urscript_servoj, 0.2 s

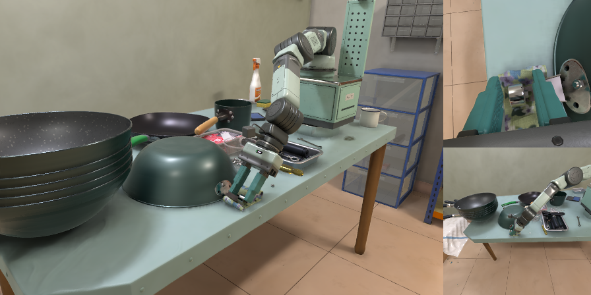R joints -14 90 30 37 -80 36 -119, 741 216 734, 62 -6 -78, 4 -99 11, 36. Camera 1301 689 1110, -67 -66 -33, -70 71 2
servoj([-0.2470, 1.5645, 0.5300, 0.6501, -1.3929, 0.6237, -2.0701])
rq_move(158)

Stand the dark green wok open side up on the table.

servoj([-0.2509, 1.5784, 0.5275, 0.6360, -1.3927, 0.6193, -2.0721])
